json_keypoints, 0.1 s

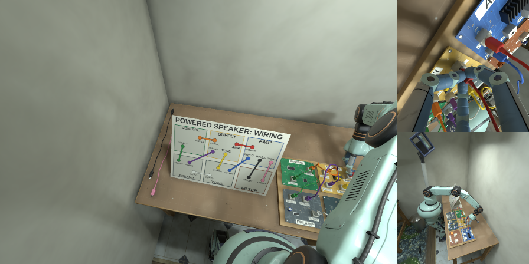R 403 -370 58, -62 -14 -77, -76 -16 63, 3, tips 0 -4 143, 11 5 145, -12 6 145. Base. Camera 36 224 754, 53 11 -84, 20 -98 0
{"arm": {"points": [477.0, -353.2, 150.8, 411.4, -367.7, 50.7, 394.0, -371.4, 65.2], "thumb": [0.0, -3.6, 142.9], "index": [10.6, 5.4, 145.2], "middle": [-11.6, 6.1, 144.9]}, "base": [0.0, 0.0, 0.000]}

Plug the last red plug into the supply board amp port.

{"arm": {"points": [476.7, -353.4, 145.8, 413.7, -367.3, 43.5, 391.5, -372.0, 62.0], "thumb": [0.0, -1.3, 141.9], "index": [-16.2, -3.8, 126.8], "middle": [15.5, -3.2, 127.0]}, "base": [0.0, 0.1, 0.000]}
